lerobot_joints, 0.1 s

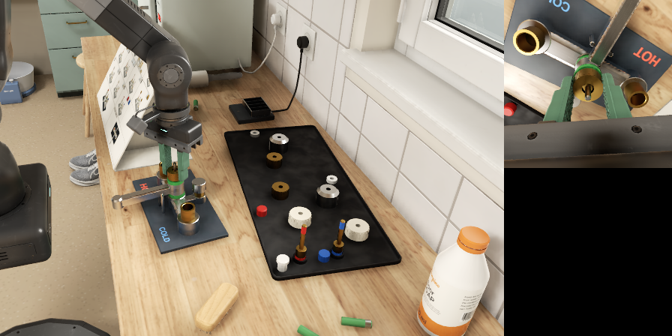R joints 5 28 106 0 45 135, 435 -101 102, 0 0 -100, -63 77 0, 31. Torso joints 542. Base. Camera 299 -918 670, 29 78 -56, 95 -32 4
{"j1.pos": 5.4, "j2.pos": 28.4, "j3.pos": 106.3, "j4.pos": 0.0, "j5.pos": 45.4, "j6.pos": 135.2, "grip.pos": 28, "t1.pos": 541.6, "forward.pos": 0.0, "left.pos": 0.0, "turn_left.pos": 0.0}

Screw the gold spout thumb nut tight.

{"j1.pos": 5.5, "j2.pos": 28.3, "j3.pos": 106.3, "j4.pos": 0.0, "j5.pos": 45.5, "j6.pos": 160.4, "grip.pos": 0, "t1.pos": 541.7, "forward.pos": 0.1, "left.pos": 0.1, "turn_left.pos": 0.0}
